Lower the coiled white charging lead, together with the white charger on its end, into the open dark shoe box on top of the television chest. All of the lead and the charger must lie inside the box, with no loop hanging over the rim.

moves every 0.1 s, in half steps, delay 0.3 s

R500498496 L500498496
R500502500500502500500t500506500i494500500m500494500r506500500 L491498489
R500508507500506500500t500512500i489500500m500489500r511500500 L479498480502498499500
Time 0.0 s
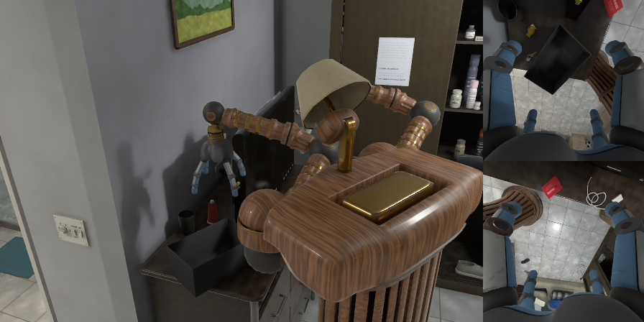C525 R576676669498600500579501561195t500390679i609500679m500609679r391500679e670635632 L468686606501600503583498556195t500610679i610500679m500390679r390500679e562644572

R498518520501514502500t500511500i489500500m500489500r511500500 L464496468502496499500e479476504
R499528533501524502500t500508500i489500500m500489500r511500500 L450494456502496499500e470466504
R502538546503530501500t500506500i489500500m500489500r511500500 L439492441501494497500e453470512
R502544553504532502500t500505500i489500500m500489500r511500500 L430492431501492497500e443476518
R501548556502534503500t500506500i489500500m500489500r511500500 L427492423501492497500e439478519
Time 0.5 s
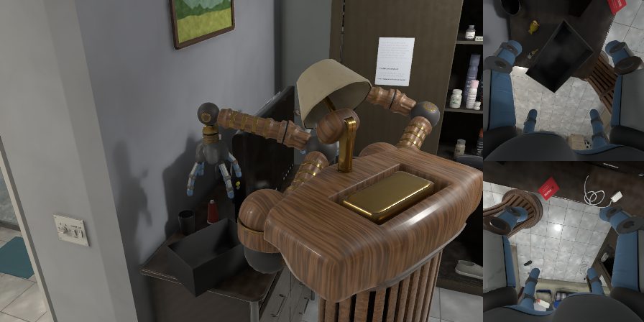C525 R576681674498600500585502552173t500403679i596500679m500596679r404500679e670636633 L460685600501600504582497557195t500610679i610500679m500390679r390500679e557640573

R501548556502536503500t500507500i489500500m500489500r511500500 L431492418501494497500e437478515
R501550556504534502500t500508500i489500500m500489500r511500500 L436492415501492497500e437478512
R501550556504534502500t500508500i489500500m500489500r511500500 L440492410501492497500e436476511
R498550555505536504500t500508500i489500500m500489500r511500500 L445494407501492497500e437476508
R497552556505536504500t500509500i489500500m500489500r511500500 L449496405502492496500e435474505
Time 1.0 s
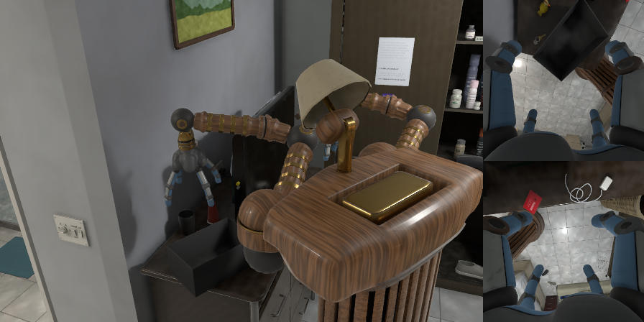C525 R577696692496600502598503519142t500415679i577500679m500577679r423500679e668641636 L440683579505600506577493564195t500610679i610500679m500390679r390500679e540632577

R497552556504534502500t500509500i488500500m500488500r512500500 L455496403502492496500e434474500
R495552557504534502500t500509500i488500500m500488500r512500500 L460496400503492498500e435474497
R494554555504534502500t500510500i488500500m500488500r512500500 L465498397503492498500e431488502
R493556554504536502500t500511500i487500500m500487500r513500500 L471498396503490498500e424500506
R491558555504536502500t500512500i494500500m500494500r506500500 L479498396503490498500e417516511
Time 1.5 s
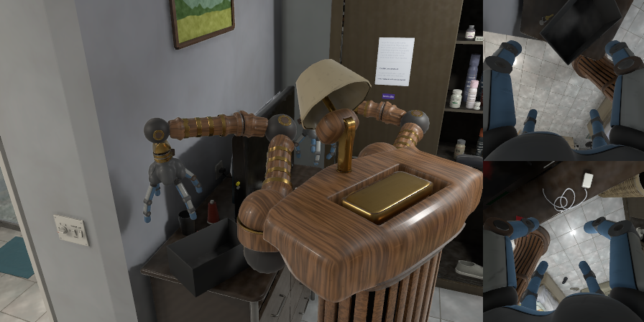C525 R576711708495600505599506486111t500429679i560500679m500560679r440500679e664648641 L427682553508599510572487568195t500610679i610500679m500390679r390500679e521623577

R489558556504534502500t500512500i494500500m500494500r506500500 L483498396505492497500e417504502
R489560556504534502500t500513500 L488502392505492497500e419490491
R488560554505534501500t500504499i492500498m500492498r508500498 L497502392507490496500e412500490
R487560555507536503500t500510497i483500495m500483495r517500495 L506502391508490498500e415496484
R485562556505536504500t500504499i497500499m500497499r503500499 L512502392509490499500e411502481
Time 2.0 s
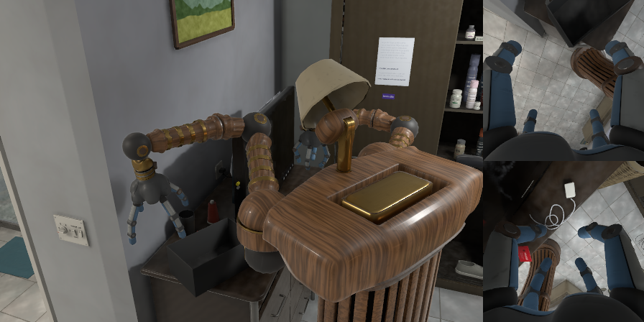C525 R574728725495600508589508454081t500448679i549500679m500549679r451500679e656656648 L422682526509598517565481573195t500610679i610500679m500390679r390500679e499620577

R485564556504534502500t500501501i506500502m500506502r494500502 L520502394509490499500e410498475
R484566554504534502500 L527506395509490499500e415486465
R482564551504534502500i506500501m500506501r494500501 L536506398512488500500e411490458
R483558545504530502500 L545506400514488503500e418480447
R486546534504524502500 L548506410513488506500e425478443
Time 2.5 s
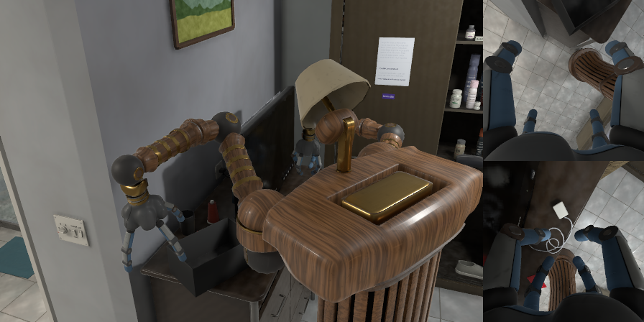C525 R570744739496599511571510430076t500451679i547500679m500547679r453500679e645666655 L426683500508596526559474577195t500610679i610500679m500390679r390500679e474616569

R490528522505516501500 L552506419513490506500e417494445
R495514510504510500500 L547508439509492504500e420516457
R497504502 L532506460507494503500e447516471
L516502481503496501500
hold
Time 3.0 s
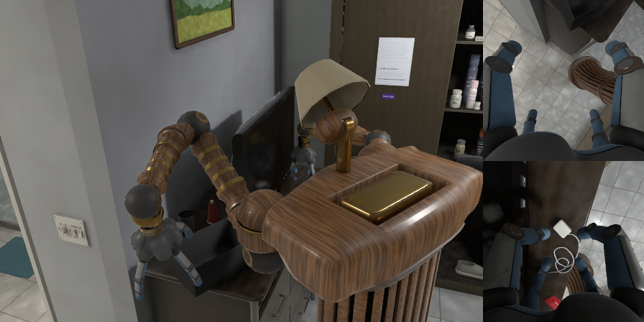C525 R567755748498599514555513418078t500451679i549500679m500549679r451500679e636673658 L439684478499592540552466578195t500610679i610500679m500390679r390500679e450612552

L501500497
hold
hold
hold
hold
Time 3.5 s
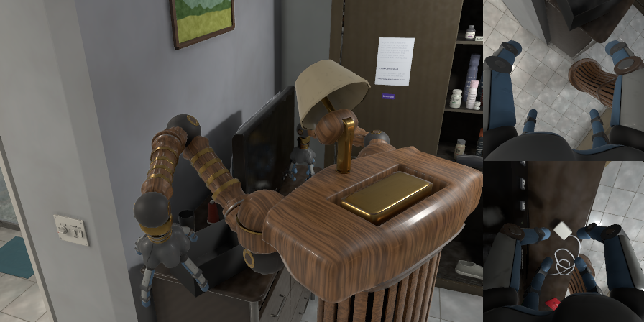C525 R567756749498599514555513418078t500451679i549500679m500549679r451500679e636674658 L440684477499592540551466579195t500610679i610500679m500390679r390500679e447612550

R500494493 L499500491
R499494491 L499500491
R500494493
L499500494
hold
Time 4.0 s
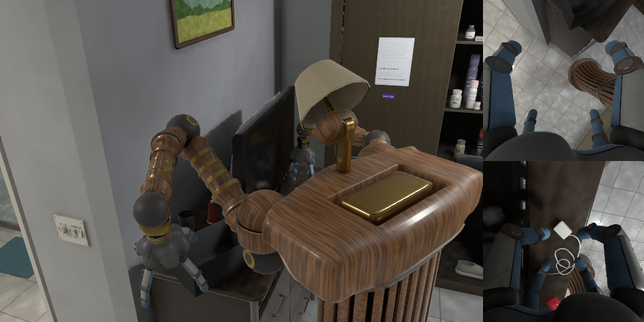C525 R567755748498599514556513418078t500451679i549500679m500549679r451500679e636673658 L440684476499592540551466579195t500610679i610500679m500390679r390500679e447612549

hold
R498508497t500505500i496500500m500496500r504500500
R498520501t500506500i491500500m500491500r509500500
R499538505t500506500i494500500m500494500r506500500
R498552508498500501500t500506500i495500500m500495500r505500500
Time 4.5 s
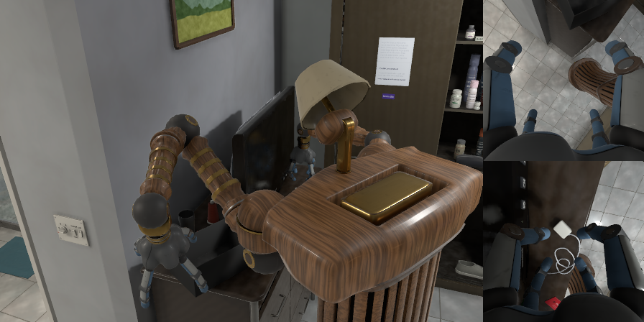C525 R567756748498599514556513418074t500454679i547500679m500547679r453500679e636674658 L440684476499592540551466579195t500610679i610500679m500390679r390500679e447612549

R496562509t500502499
R496562509t500506497i491500497m500491497r509500497
R499554505t500501500i499500500m500499500r501500500
R499542503t500505499i494500498m500494498r506500498
R497530499503498501500t500498502i501500502m500501502r499500502
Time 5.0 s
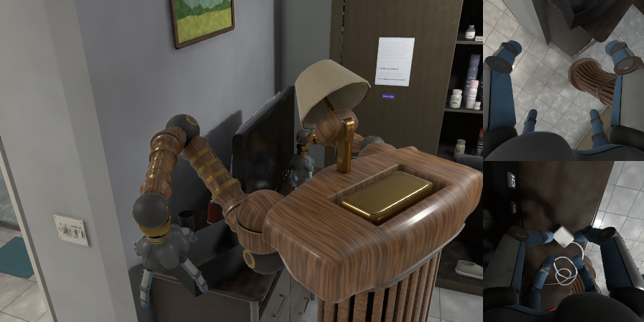C525 R567772751497599512555512418056t500462677i537500677m500537677r463500677e631682659 L440684476499592540551466579195t500610679i610500679m500390679r390500679e447612549

R499520498t500503501i498500501m500498501r502500501
R501510497t500503501i498500501m500498501r502500501
R499502498t500505500i496500500m500496500r504500500
Rt500505500i495500500m500495500r505500500
R500498496t500500499i495500500m500495500r504500500
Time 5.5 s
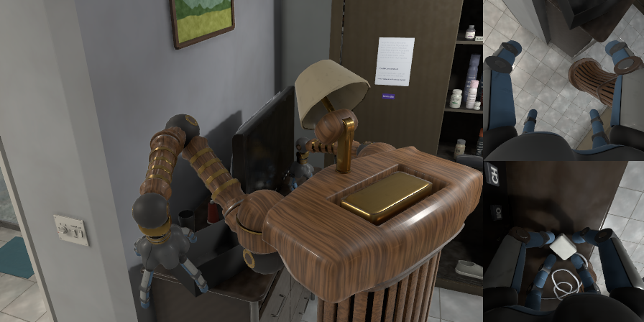C525 R566779752497599513556513418052t500464679i536500679m500536679r464500679e629687659 L440684476499592540551466579195t500610679i610500679m500390679r390500679e446611549

R500500496t500499499i495500500m500494499r505500500
Ri495500500m500498499r505500500
Ri495500500r505500500
R499500498t500500501i495500500m500500499r505500500
Ri499500500r502500500
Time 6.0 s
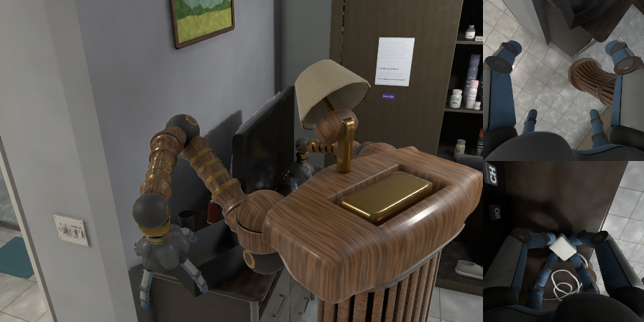C525 R566779752497599513556513418050t500464679i528500679m500534679r472500679e629687659 L440684476499592540551466579195t500610679i610500679m500390679r390500679e447612549

Rt500506498i491500496m500490497r509500496
R500498496t500513494i482500491m500481492r517500491
R500488496t500517492i476500487m500475488r523500487
R501472495503500501500t500515493m500479490
R503448489507500500500m500479490
R502428485511500503500i478499488r522499489
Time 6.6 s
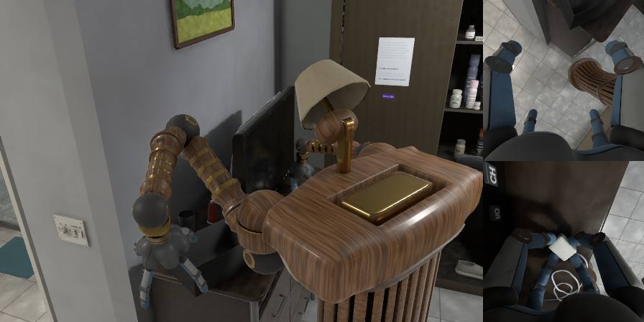C525 R566779752497599513556513418044t500467678i526501679m500530678r474501678e629687659 L440684476499592540551466579195t500610679i610500679m500390679r390500679e447612549

R501406478514500503500
R501392474514498503500
R498388471514498503500
R495390468513496502500
R492392463513494502500
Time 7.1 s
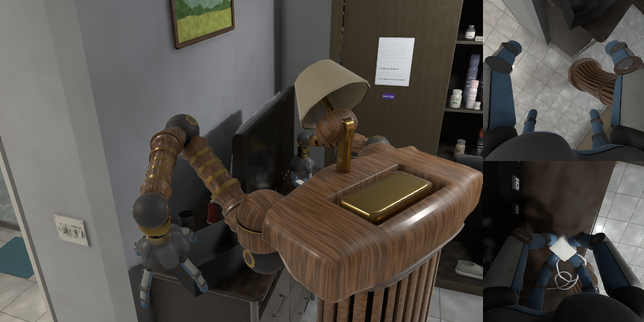C525 R567761749496597523556521420043t500467678i526501678m500530678r474501678e642674656 L440684476499592540551466579195t500610679i610500679m500390679r390500679e446611549

R489392460513494502500
R490392457510494501500e525452483
R490392457510494501500e522454482
R490394457511492503500e520444479
R490394457513492502500e517444478
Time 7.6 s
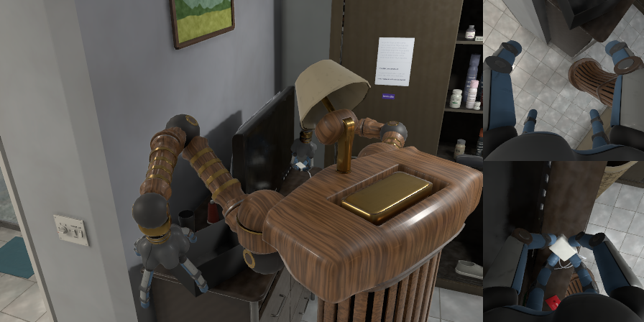C525 R564729740493593536559533427043t500467678i526501678m500530678r474501678e653657650 L440684476499592540551466579195t500610679i610500679m500390679r390500679e447612549

R489392455512492500500
R489392455510494501500
R487394456510494501500
R488394458512492500500
R486396454513492502500e507474484
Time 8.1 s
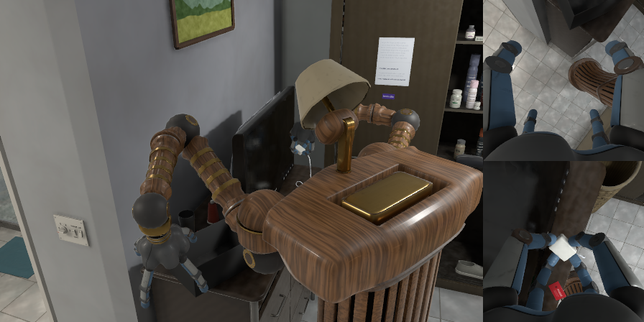C525 R561700729489588546564542435043t500467678i526501678m500530678r474501678e659642643 L440684476499592540551466579195t500610679i610500679m500390679r390500679e446612549

R485396453511492503500e506494494
R480400451510492501500e500490496
R475402447510492501500e491498505
R470404443508490502500e487496506
R465408442508490505500e483484503
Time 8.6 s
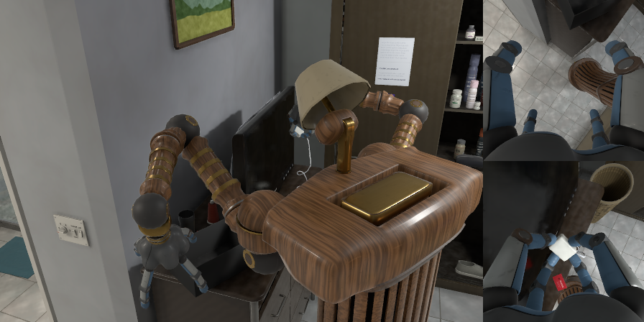C525 R558674719485583554567549444043t500467678i526501678m500530678r474501678e662633637 L440684476499592540551466579195t500610679i610500679m500390679r390500679e447612549

R457412437507490503500e472494515
R453414435507488503500e467492518
R450422434505488504500e466476509
R447426432503488505500e462470507
R443430429503488505500e446492523
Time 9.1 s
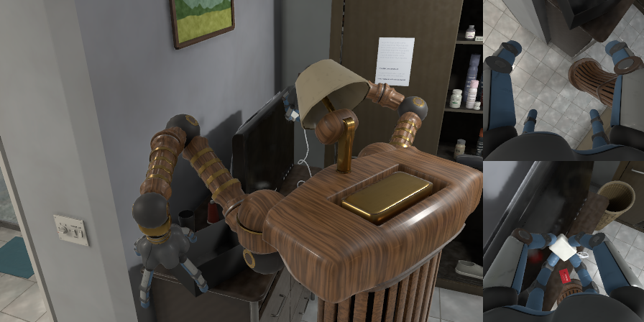C525 R547647702476577559571555456043t500467678i526501678m500530678r474501678e658631639 L440684476499592540551466579195t500610679i610500679m500390679r390500679e447612549

R439434427500488504500e439494528
R436440429499486505500e442480517
R433442428500486504500e448468506
R433444424500486504500e444466504
R433444424499486505500e438470505 L501500495
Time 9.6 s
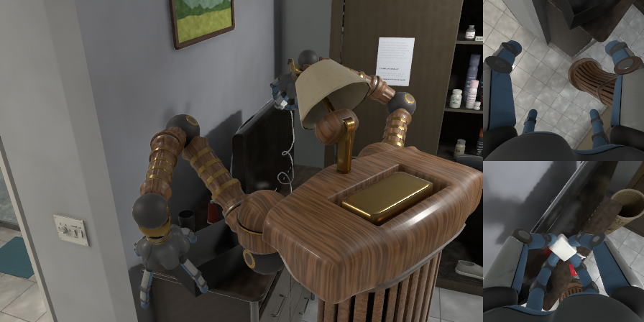C525 R530629684466575557573559465043t500467678i526501678m500530678r474501678e646625642 L440684476499592540551466579195t500610679i610500679m500390679r390500679e447612549

R433444424499486505500e421490520
R434446426499486505500e418492519
R432450427499486505500e426478505
R432452427500488504500e432466492
R432454422499486503500e430466489
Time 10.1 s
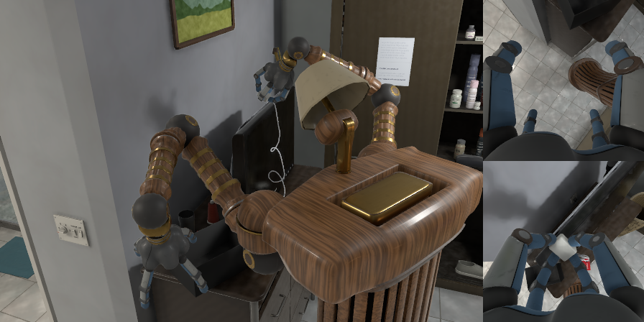C525 R513615666457574552574562474043t500467678i526501678m500530678r474501678e628619645 L440685476499592540551466579195t500610679i610500679m500390679r390500679e447612549

R430456421497484502500e414482496
R432462422497486502500e402496504
R428470424496486500500e408490495
R428476424495486499500e417478483
R429478422495486499500e419476475
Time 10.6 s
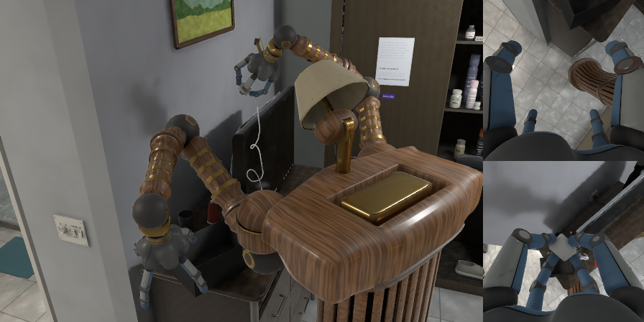C525 R491602644448574543575563483043t500467678i526501678m500530678r474501678e606611644 L440685475499592540551466579195t500610679i610500679m500390679r390500679e447612549

R428480417493484497500e410484475
R427486418492484495500e398496475
R425492419492484495500e393504474
R426496421491486494500e394508468
R437498431491488494500e406506466
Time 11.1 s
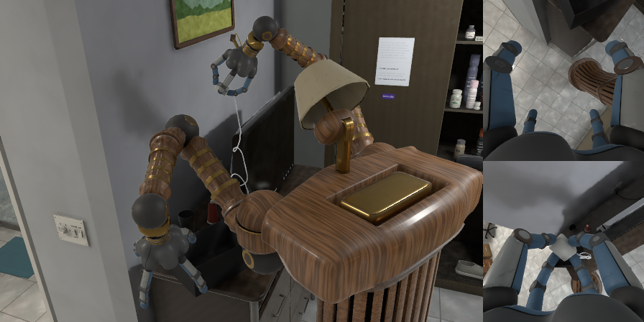C525 R472597625446578532579560489043t500467678i526501678m500530678r474501678e582606637 L440685476499592540551466579195t500610679i610500679m500390679r390500679e447611549

R448498442492488495500e427506469
R469498460495492499500e451506478
R485496476497496499500e471506487
R498498489e484506496
hold
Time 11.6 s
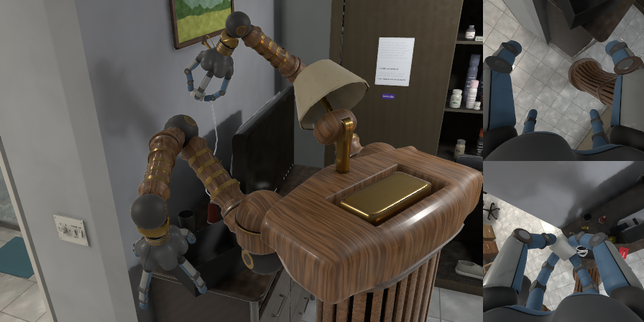C525 R452597606448583519584554494043t500467678i526501678m500530678r474501678e560606628 L439685475499592540551466579195t500610679i610500679m500390679r390500679e447612549

hold
hold
hold
hold
R506498499
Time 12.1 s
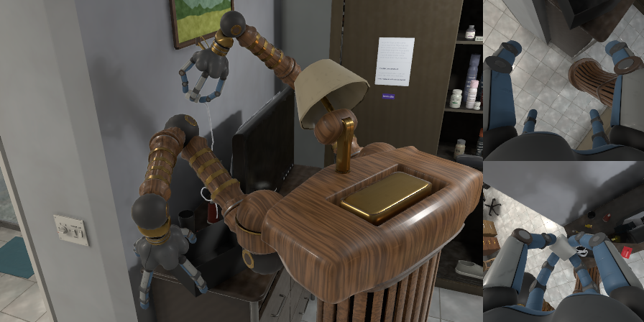C525 R451597605448583518584554495043t500467678i526501678m500530678r474501678e558607628 L440685476499591540551466579195t500610679i610500679m500390679r390500679e447611549

R510498501
R509500504
hold
R505498501
hold
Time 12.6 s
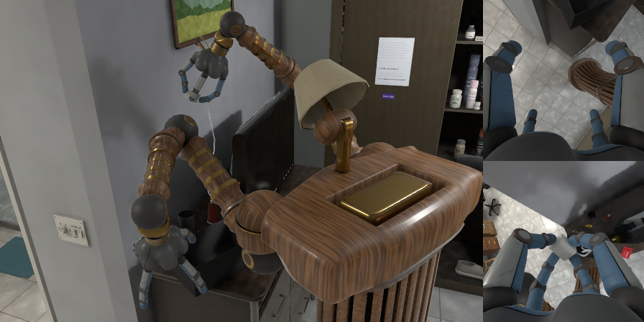C525 R452597605448583518584554495043t500467678i526501678m500530678r474501678e558607628 L439685475499591540551466579195t500610679i610500679m500390679r390500679e447611549

hold
hold
hold
hold
hold
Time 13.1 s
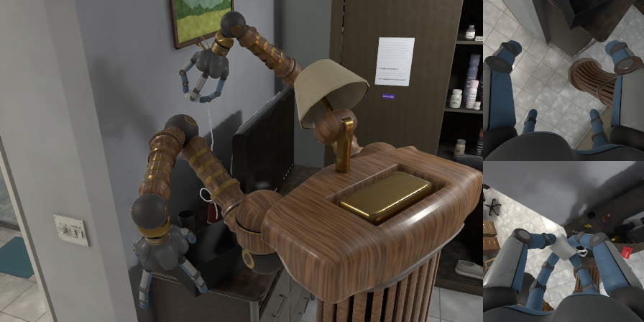C525 R451597605448583518584554495043t500467678i526501678m500530678r474501678e558607628 L439685475499591540551466579195t500610679i610500679m500390679r390500679e446611549

hold
hold
hold
hold
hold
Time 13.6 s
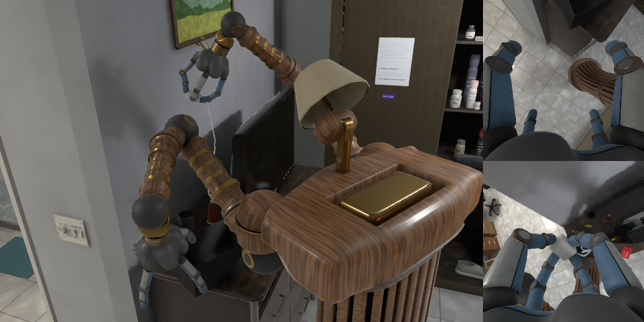C525 R452597605448583518584554495043t500467678i526501678m500530678r474501678e558607628 L439685476499591540551466579195t500610679i610500679m500390679r390500679e447611549

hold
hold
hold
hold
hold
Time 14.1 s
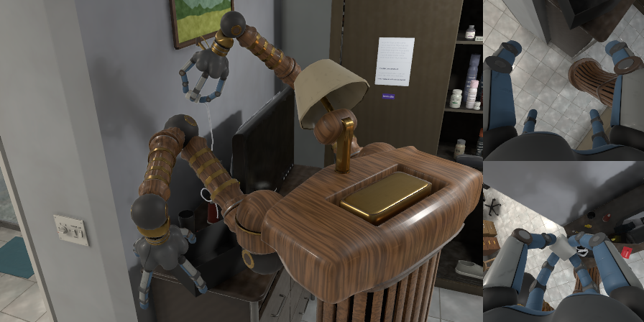C525 R452597605448583518584554495043t500467678i526501678m500530678r474501678e558607628 L439685475499591540551466579195t500610679i610500679m500390679r390500679e447611549

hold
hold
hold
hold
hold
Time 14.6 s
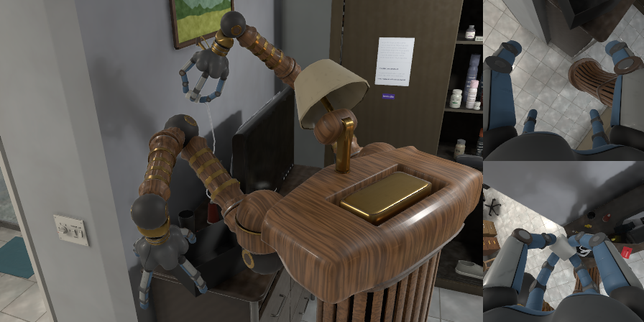C525 R452597605448583518584554495043t500467678i526501678m500530678r474501678e558607628 L439685476499591540551466579195t500610679i610500679m500390679r390500679e447611549

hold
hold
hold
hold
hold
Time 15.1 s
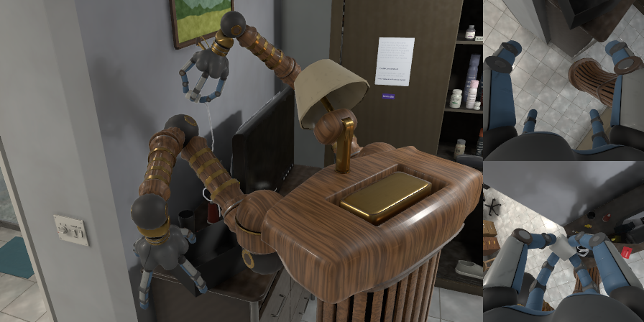C525 R452597605448583518584554495043t500467678i526501678m500530678r474501678e558607628 L439685476499591540551466579195t500610679i610500679m500390679r390500679e447611549

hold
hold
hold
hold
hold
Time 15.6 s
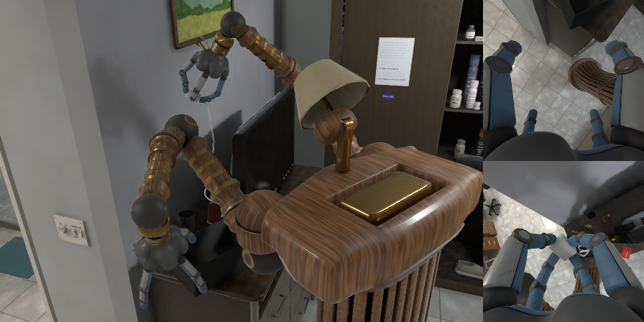C525 R452597605448583518584554495043t500467678i526501678m500530678r474501678e558607628 L439685476499591540551466579195t500610679i610500679m500390679r390500679e447611549

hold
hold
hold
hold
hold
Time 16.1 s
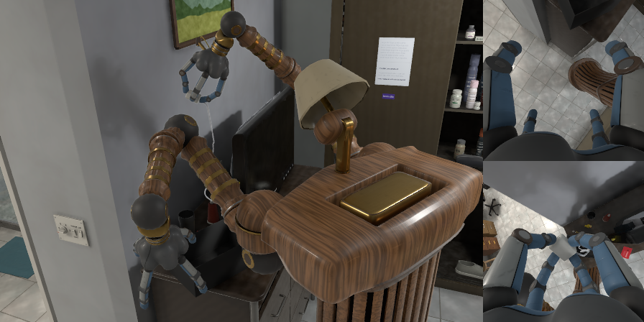C525 R452597605448583518584554495043t500467678i526501678m500530678r474501678e558607628 L439685476499591540551466579195t500610679i610500679m500390679r390500679e447611549

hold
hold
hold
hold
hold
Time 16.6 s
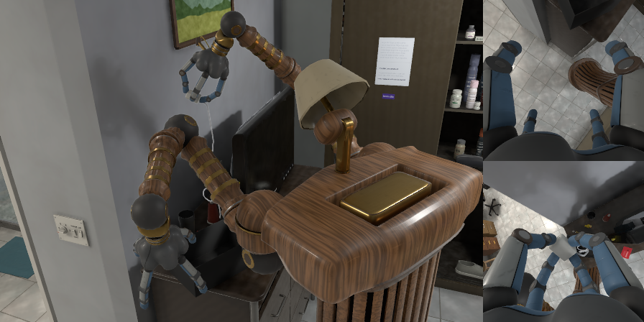C525 R452597605448583518584554495043t500467678i526501678m500530678r474501678e558607628 L439685476499591540551466579195t500610679i610500679m500390679r390500679e447611549

R506512499
R506528499499500498500
R504552500498500497500
R503576501499498494500
R503594501498498492500
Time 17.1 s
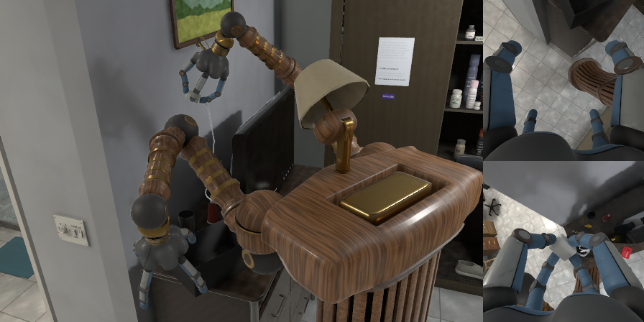C525 R452599605448583518584554495043t500467678i526501678m500530678r474501678e559608630 L439685475499591540551466579195t500610679i610500679m500390679r390500679e447611549

R503600501498500492500e493558535
R502602499498500492500
R502602496495500491500
R505602497495500491500
R504604500498500492500
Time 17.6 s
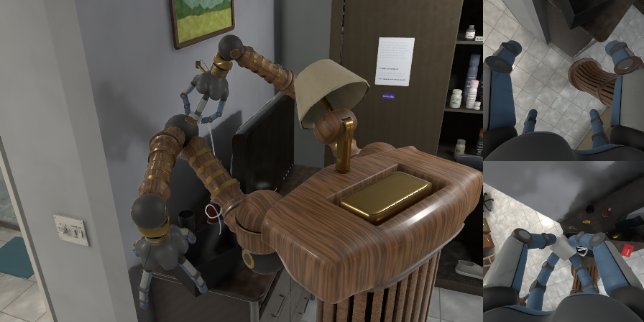C525 R451626605454587517588548494043t500467678i526501678m500530678r474501678e558621639 L439685476499592540551466579195t500610679i610500679m500390679r390500679e447612549

R502602499497500490500e491558524
R502602496497500490500e486560520
R500604493497498490500e484558517
R498602492495500489500e484556512
R498600489494500487500
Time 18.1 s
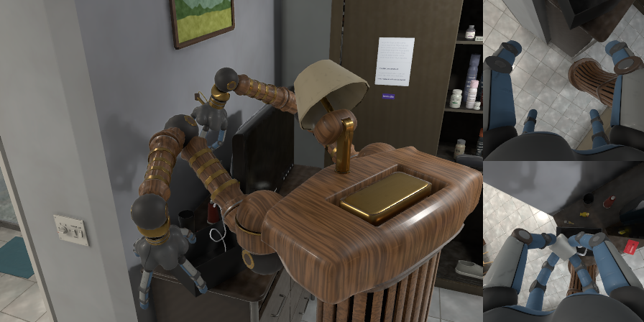C525 R451652605460591514591541492043t500467678i526501678m500530678r474501678e557635645 L440685475499591540551466579195t500610679i610500679m500390679r390500679e447611549

R500602488496500486500
R498600485496500486500
R497600483494500487500
R496600482493500485500e470558497
R494602483495500484500e468560494
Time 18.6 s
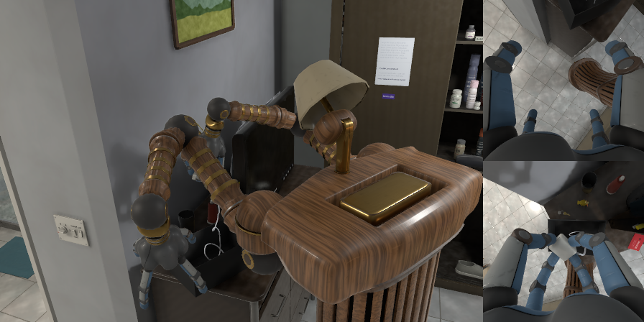C525 R450684602472596510595529491043t500467678i526501678m500530678r474501678e553649647 L439685476499592540551466579195t500610679i610500679m500390679r390500679e447612549

R493602481495500484500e469556491
R495600480495500484500e469552488
R496598482495500484500e471554487
R496600482494500487500
R496600482495500489500
